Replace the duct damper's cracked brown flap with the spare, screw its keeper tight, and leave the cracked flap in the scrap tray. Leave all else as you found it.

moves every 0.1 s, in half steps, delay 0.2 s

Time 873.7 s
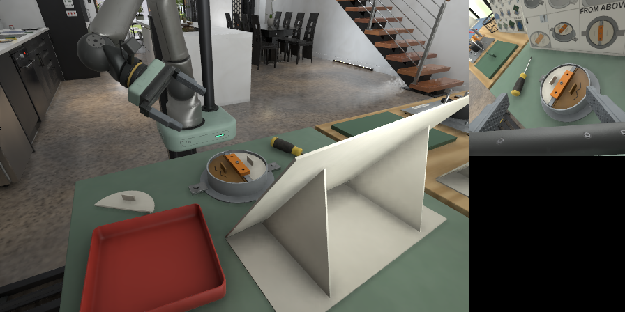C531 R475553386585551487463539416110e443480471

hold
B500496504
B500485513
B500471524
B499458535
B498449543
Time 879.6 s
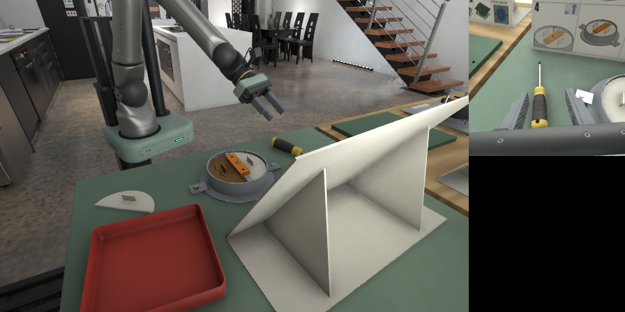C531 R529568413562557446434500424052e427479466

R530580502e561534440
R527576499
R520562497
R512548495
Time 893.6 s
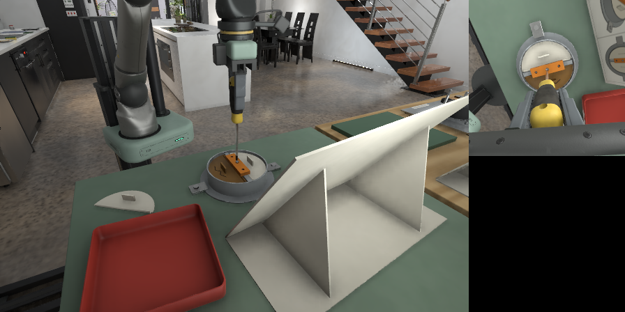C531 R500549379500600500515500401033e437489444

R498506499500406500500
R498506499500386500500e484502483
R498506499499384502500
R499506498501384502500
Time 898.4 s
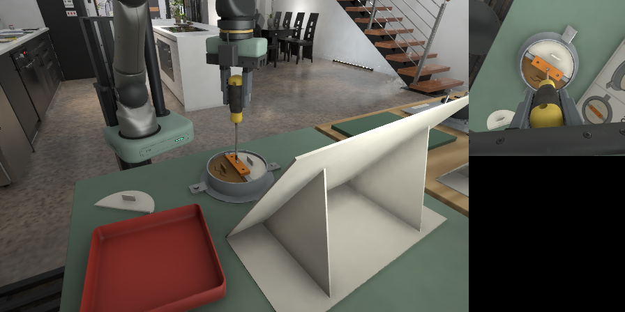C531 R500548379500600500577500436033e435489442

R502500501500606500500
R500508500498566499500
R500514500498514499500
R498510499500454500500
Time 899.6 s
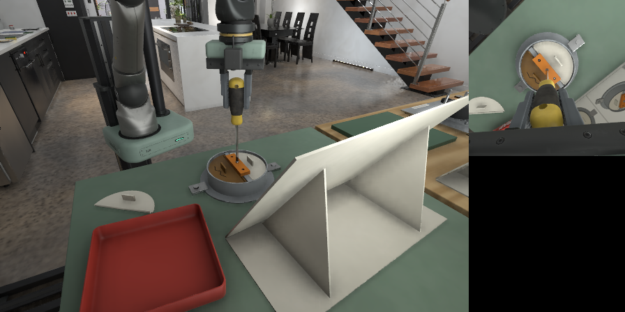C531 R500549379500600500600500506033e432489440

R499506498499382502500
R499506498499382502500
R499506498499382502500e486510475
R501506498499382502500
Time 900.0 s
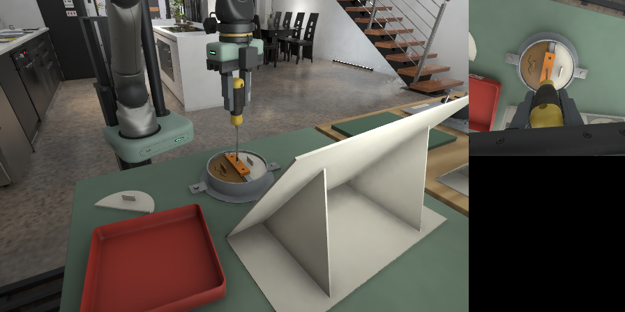C531 R500549379501600500558500581033e430490437

R499506496499384502500
R501506498499382502500
R501506498499382502500
R501506498500384500500
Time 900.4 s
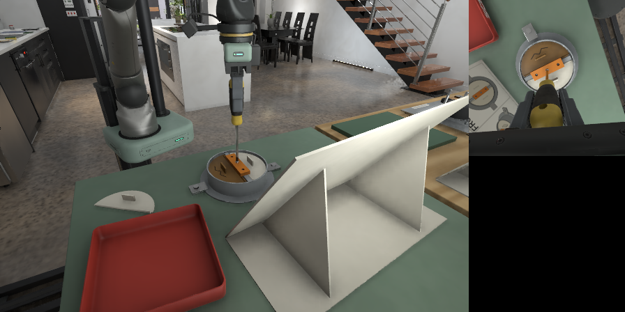C531 R500549379500600500473500596033e427492432

R501506498500382500500
R500506500500382500500
R500506500500382500500e484512475
R500506500500382500500
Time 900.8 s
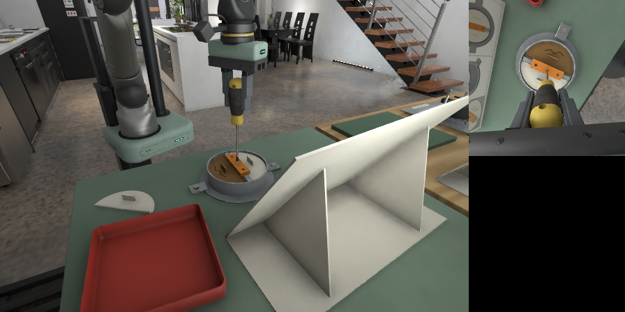C531 R500549379500600500404500529033e425494428

R500506500500392500500
R500506500500432500500
hold
hold
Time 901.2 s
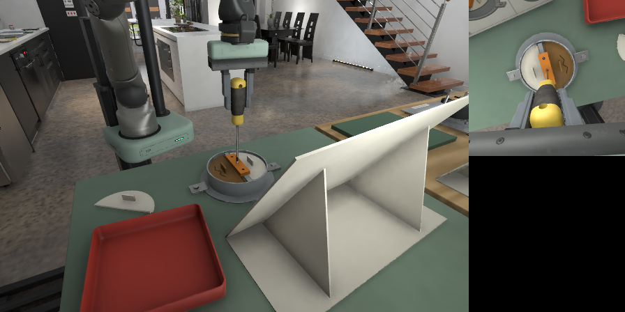C531 R500549379500600500405500468033e422496424

R500506500500498500500
hold
R500504500
R500498500
R500490500500508500500
R501490498500548500500
R501494498500592500500
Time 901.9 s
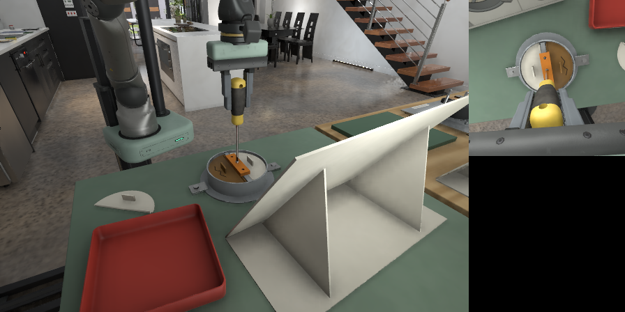C531 R500549379500600500406500467033e422496425

R501498498500612500500
R498498499500616500500
R498500499500616500500e508492515
R498500499500614500500
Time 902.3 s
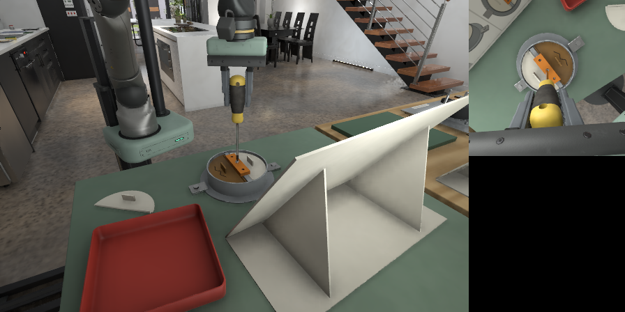C531 R500547378500600500407500536033e425493429

R498500499500614500500
R498498499499616502500
R498498499500616500500
R500500500500614500500
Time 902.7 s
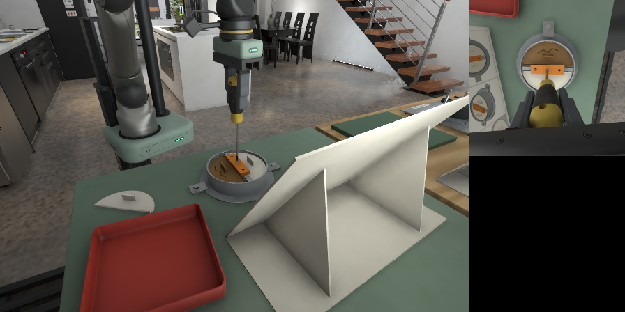C531 R500547378500600500480500598033e428492433

R499500502500614500500
R499500502500616500500
R499500502500616500500
R499500502500614500500
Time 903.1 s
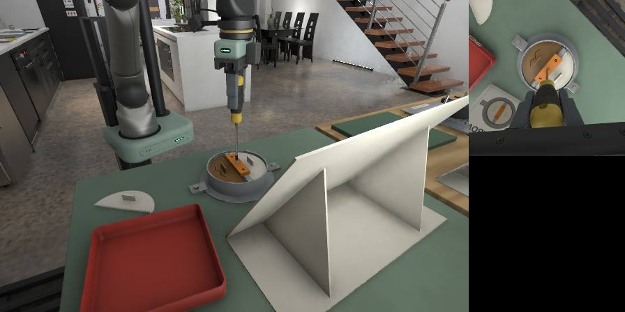C531 R499547378500600500555501583033e430490437

R499500502500614500500e505496510
R500498500500616500500
R500500500500616500500
R501500502500614500500
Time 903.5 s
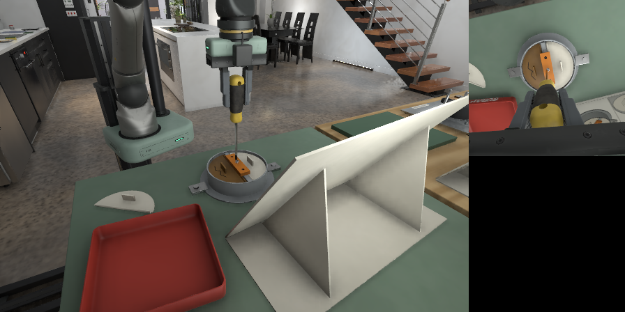C531 R499548379500600500600500509033e433490439

R501500502500616500500
R502500501500616500500
R502498501498614499500
R500500500498608499500
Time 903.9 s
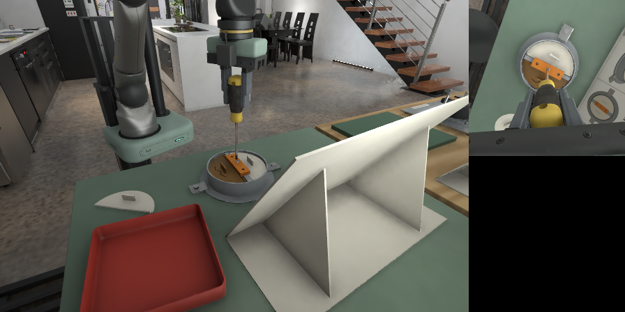C531 R500548379500600500570501428033e436489443

R500508500500566500500
R500514500500514500500
R500512500500454500500
R498508499500406500500
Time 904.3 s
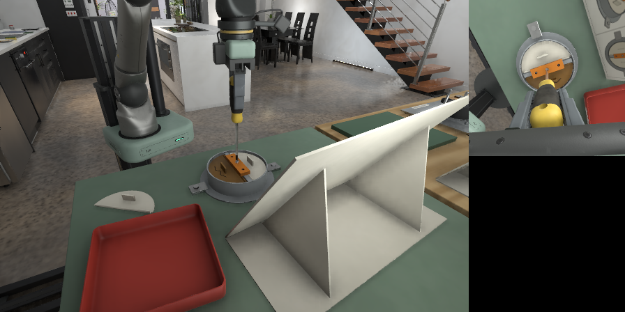C531 R500549379500600500515500401033e437489444

R498506499502386501500e485504481
R498506499502384501500
R498506499501384502500
R498506499499382502500
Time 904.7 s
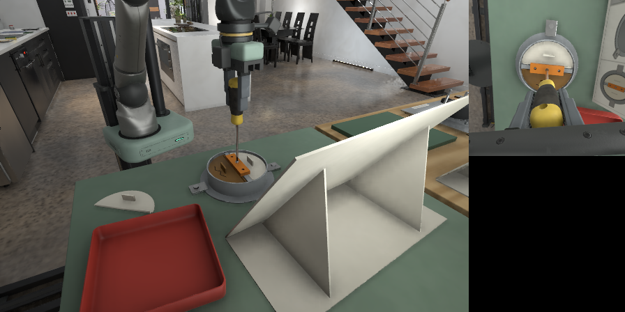C531 R500549379501600499575499434033e434489442

R499506498501382502500
R499506498501382502500
R499506498499382502500
R499506498500384500500
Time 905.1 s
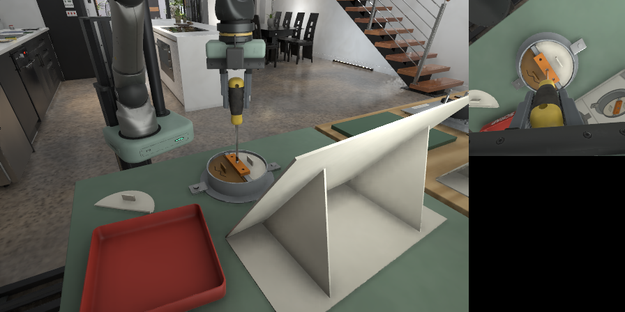C531 R500549379500600500599500517033e432490439

R499506498501384502500e486508477
R499506498499382502500
R499506498500382500500
R501506498499382502500
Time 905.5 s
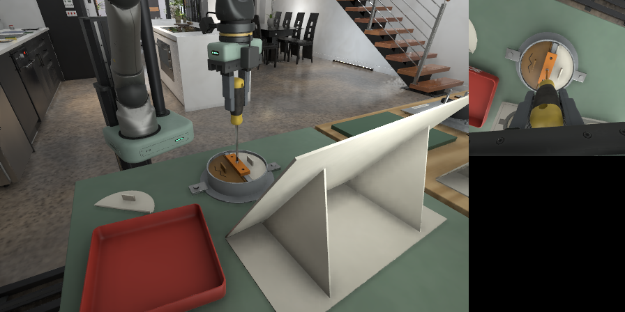C531 R500549379500600500549500587033e429491435

R501506498499382502500
R501506498500384500500
R501506498500384500500
R501506498499382502500e484512477
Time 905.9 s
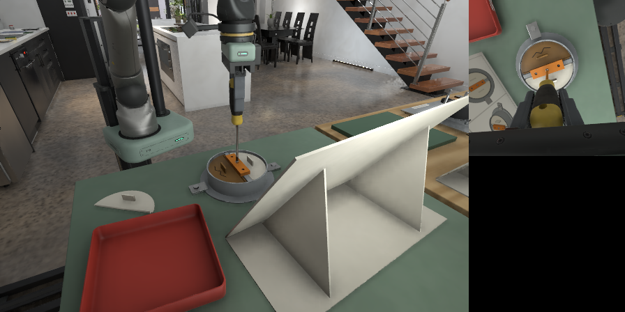C531 R500549379500600500462500593033e427492432

R500506500500382500500
R500506500500384500500
R500506500500382500500
R500506500500390500500
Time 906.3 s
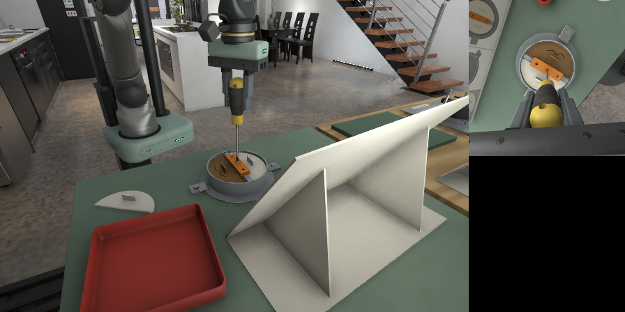C531 R500549379500600500402500518033e424494427

R498506499500432500500
R500506500500476500500
R501506498
hold
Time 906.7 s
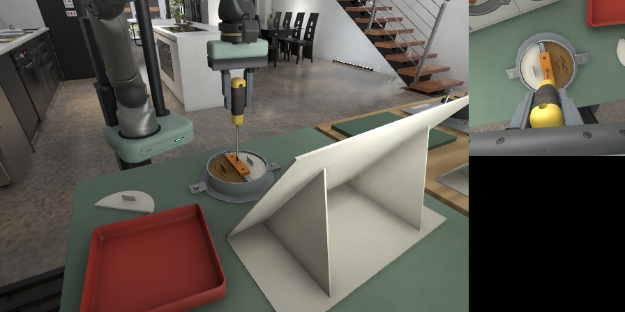C531 R500549379500600499406500466033e422496424

R500504500
R500498500
R500490500500508500500
R501490498500550500500
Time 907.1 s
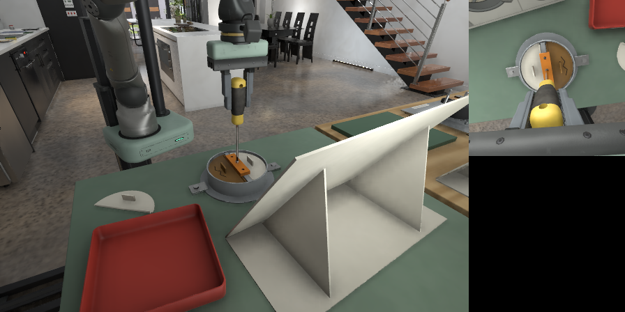C531 R500549379500600500406500466033e422496424

R501494498500594500500
R499498498500612500500e510492515
R498498499500614500500
R498500499500614500500
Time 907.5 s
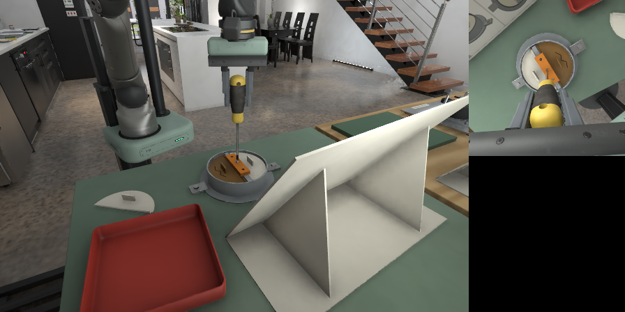C531 R500547378500600500403500525033e424494427

R500500500500614500500
R498500499500614500500
R498500499500616500500
R498498501500616500500
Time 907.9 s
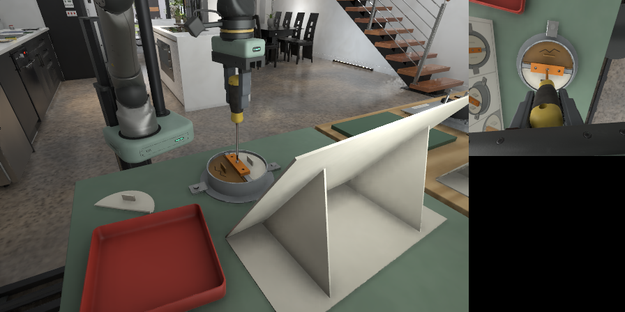C531 R500548378500600500459500591033e427492432

R498500501500616500500
R500500500500614500500
R499498502500614500500e508496509
R499500502500616500500
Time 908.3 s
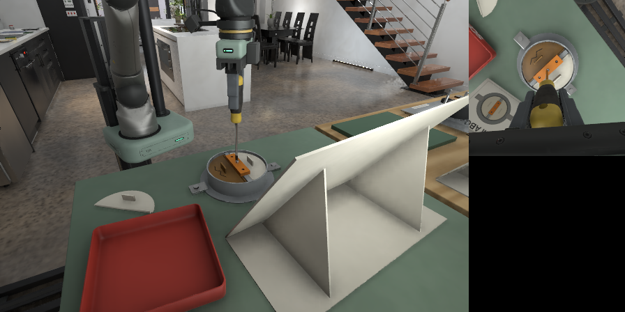C531 R499547378500600500545500589033e430491436

R500500500500616500500
R501500502500614500500
R499498502500616500500
R499498502500616500500
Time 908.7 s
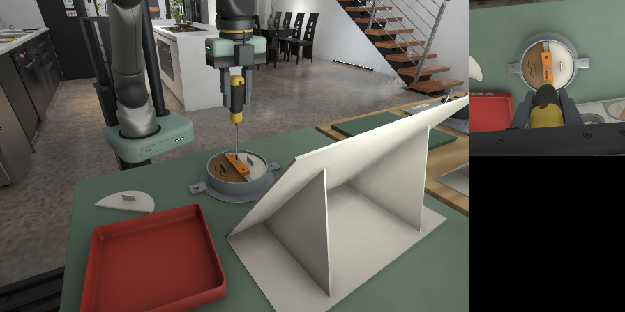C531 R500548379500600500598500520033e432490439

R500500500500614500500
R502500501500614500500
R502500501500616500500
R502500501500616500500
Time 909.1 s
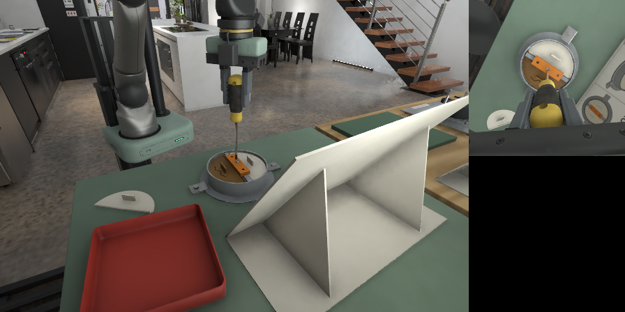C531 R500547379500600500577500437033e435489442

R502500501498606499500
R500508500498566499500
R500514500500514500500
R498510499500454500500
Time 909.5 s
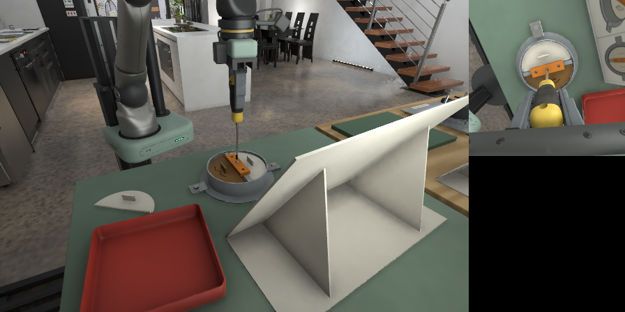C531 R500548379500600500515500401033e437489444

R498508499500406500500e486502484
R498506499502386501500e483504480
R499506498502384501500
R498506499499382502500
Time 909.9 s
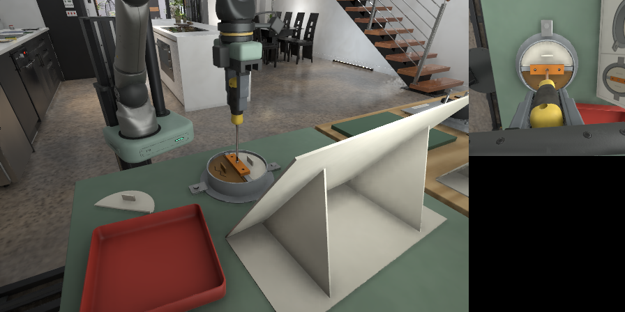C531 R500549379501600500567499426033e434489442

R498506499499382502500
R499506498501382502500
R499506498501382502500
R499506498499382502500
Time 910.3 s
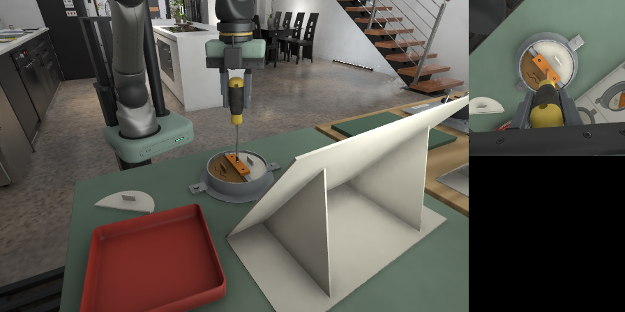C531 R500549379500600500600500505033e432490440

R499506498500384500500
R499506498499382502500
R499506498499382502500e486508477
R499506498499382502500
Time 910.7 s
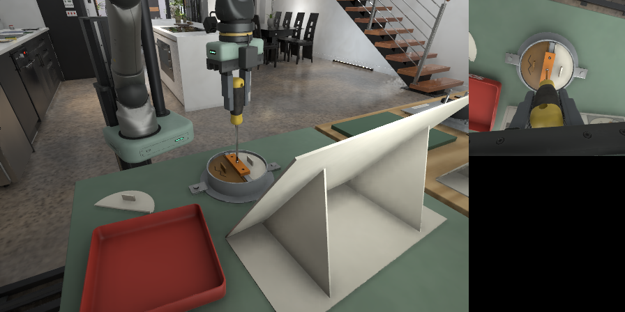C531 R500549379501600500558500581033e430490437

R499506498500382500500
R501506498499382502500
R501506498499384502500
R501506498500384500500
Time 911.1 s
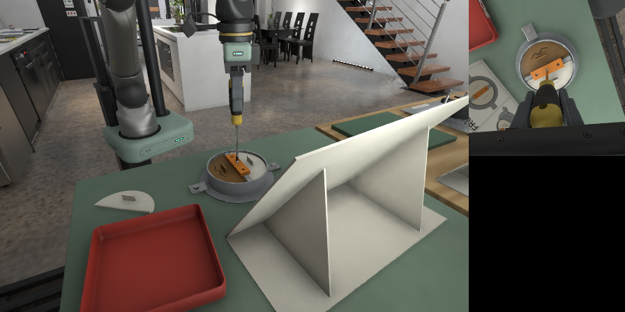C531 R500549379500600500462500593033e427492432

R500506500500382500500
R500506500500382500500e484512475
R500506500500382500500
R500506500500382500500
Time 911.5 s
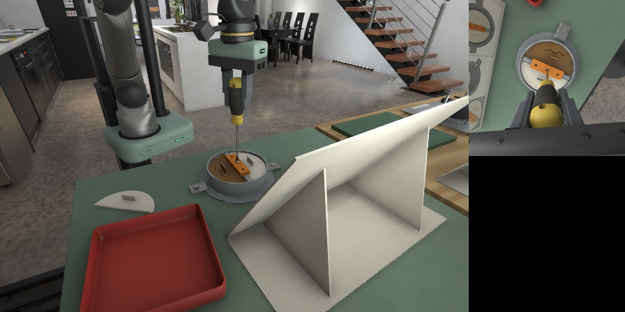C531 R500549379500600500408500539033e424494428

R500506500500390500500
R500506500500432500500
R500506500500476500500
hold
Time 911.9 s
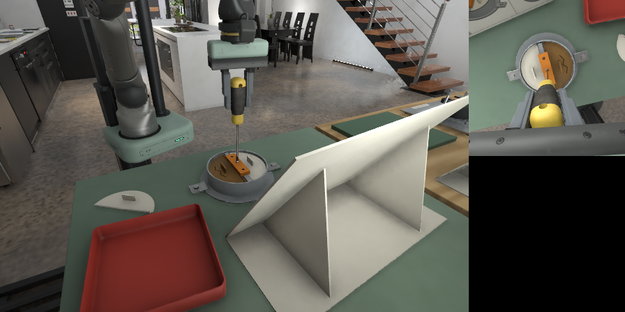C531 R500549379500600500405500468033e422496424

hold
R501498498
R501490498502508501500
R500490500500548500500
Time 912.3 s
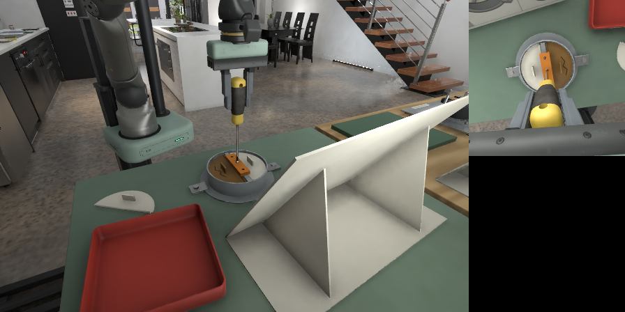C531 R500548379500600500406500466033e422496424

R500494500500592500500
R499498498500612500500
R499500498500616500500e508490515
R498500499500616500500
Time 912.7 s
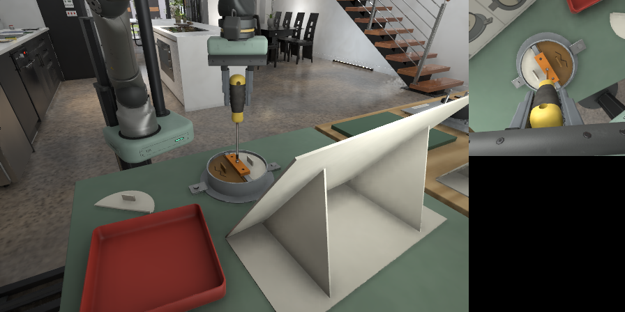C531 R500547378500600500403500525033e424494428

R498500499500614500500
R498498501499614502500
R498498499499616502500
R500498500500616500500
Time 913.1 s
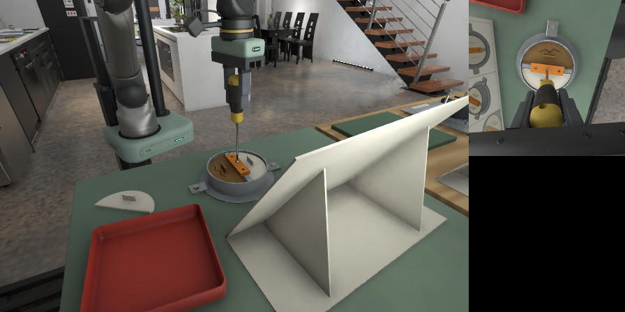C531 R500547378500600500469500595033e427492432

R499500502500614500500
R499500502500614500500
R500500500500616500500
R498500499500616500500e507496510
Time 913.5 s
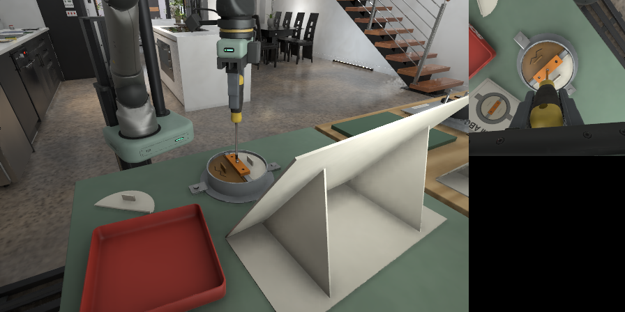C531 R500547379500600500545500589033e430491436

R499500502500614500500
R499500502500616500500
R501498502500616500500
R500498500500614500500
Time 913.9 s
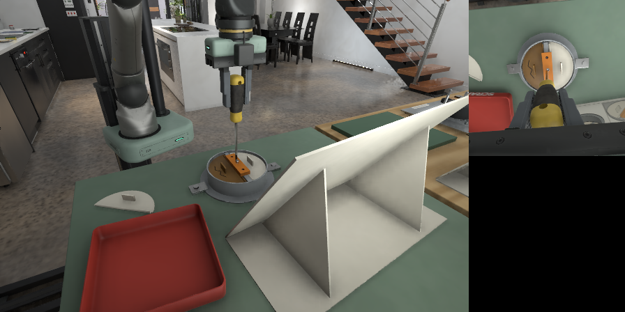C531 R499547379500600500598500520033e432490439

R500500500500614500500
R502500501500616500500
R501500502500616500500
R502500501500614500500
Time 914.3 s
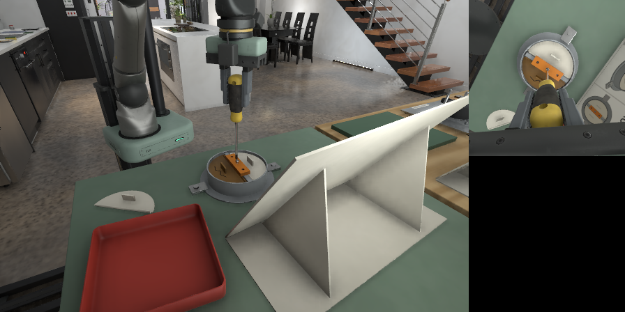C531 R500547379500600500569500428033e435489442

R500502500500606500500e507502506
R500508500500566500500
R500512500500516500500
R500510500500458500500
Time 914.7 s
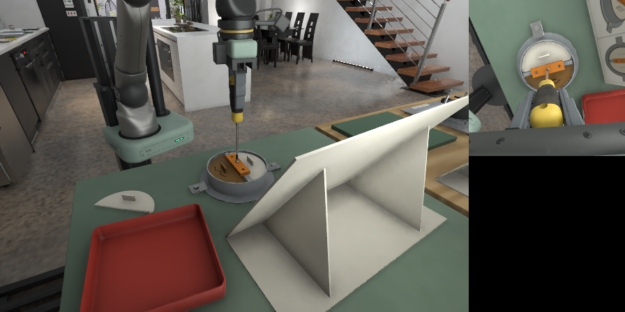C531 R500548379500600500515500401033e436489444

R498508499499412502500
R498506499499394502500
R498506499499390502500
R498506499501390502500
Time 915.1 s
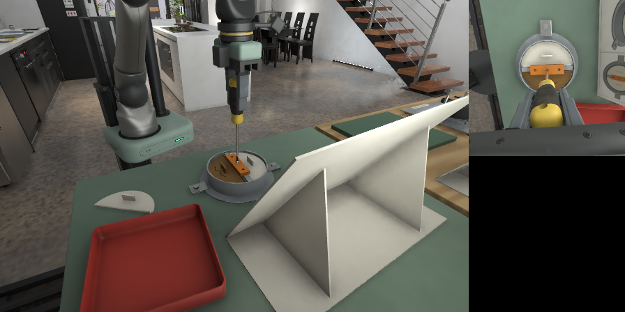C531 R500549379500600499564499423033e435489443

R499506498501390502500
R497506497500390500500
R497506497500390500500
R499506498499390502500e487504480
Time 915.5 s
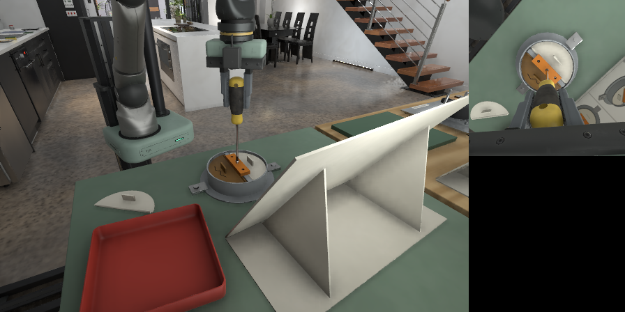C531 R499549379501600500600499506033e432489440

R501506498499390502500
R499506498499390502500
R501506498499390502500
R501506498499390502500
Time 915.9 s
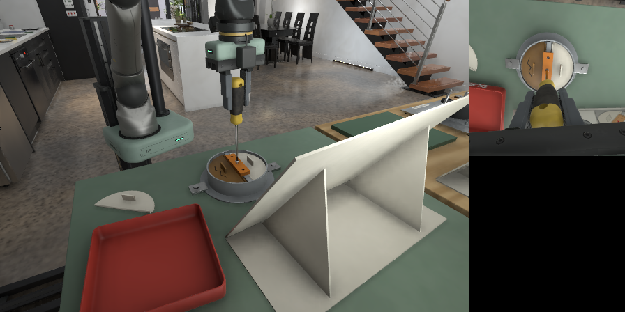C531 R500549379500600500570500572033e430490437

R499506498500390500500
R499506498500390500500
R501506498500398500500
R501506498499436502500
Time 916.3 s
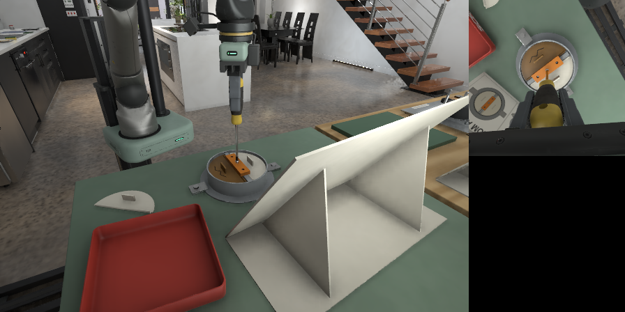C531 R500549379500600500493500600033e428491434

hold
hold
hold
R502480509492492498500e486490513
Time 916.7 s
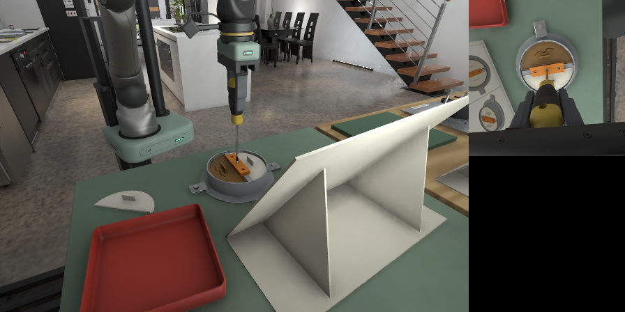C531 R500549379500600500466500594033e427492432

R504458522483480495500
R512456547463456490500
R523476567449436490500
R534496578441430496500
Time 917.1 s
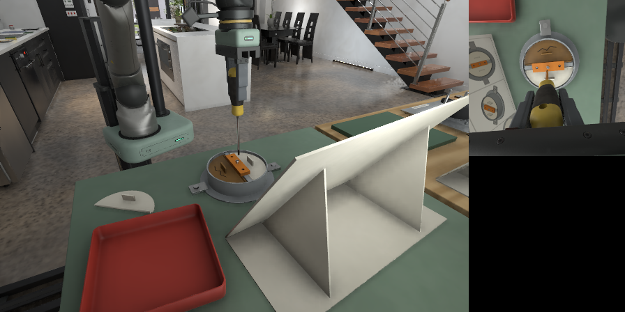C531 R501542384506599486450515585033e422486442

R548514578437432503500
R557530577435436510500
R562544574433440516500
R563556564438448520500
